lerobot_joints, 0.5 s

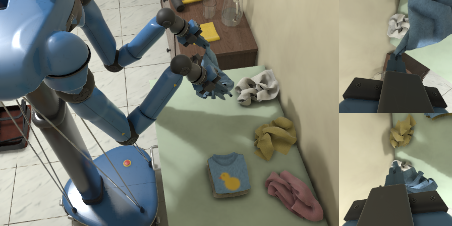R joints -25 11 125 -17 -95 99, 556 -66 1125, 70 1 -72, -71 -13 -69, 4. L joints -6 5 135 -4 -96 -80, 534 184 1126, 69 0 -72, -72 -10 -69, 4. Torso joints 765. Base. Camera 297 -898 2172, 4 58 -81, 99 -13 -5
{"right_j1.pos": -24.7, "right_j2.pos": 11.3, "right_j3.pos": 125.2, "right_j4.pos": -16.5, "right_j5.pos": -94.8, "right_j6.pos": 99.4, "right_grip.pos": 4, "left_j1.pos": -6.1, "left_j2.pos": 4.7, "left_j3.pos": 134.7, "left_j4.pos": -4.5, "left_j5.pos": -95.7, "left_j6.pos": -80.4, "left_grip.pos": 4, "t1.pos": 765.0, "forward.pos": 0.0, "left.pos": 0.0, "turn_left.pos": 0.0}

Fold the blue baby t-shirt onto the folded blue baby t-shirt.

{"right_j1.pos": -26.2, "right_j2.pos": 11.1, "right_j3.pos": 128.3, "right_j4.pos": -18.9, "right_j5.pos": -94.1, "right_j6.pos": 106.4, "right_grip.pos": 0, "left_j1.pos": -4.1, "left_j2.pos": 6.4, "left_j3.pos": 134.9, "left_j4.pos": -3.5, "left_j5.pos": -93.6, "left_j6.pos": -87.0, "left_grip.pos": 0, "t1.pos": 765.0, "forward.pos": 0.1, "left.pos": 0.2, "turn_left.pos": 0.0}
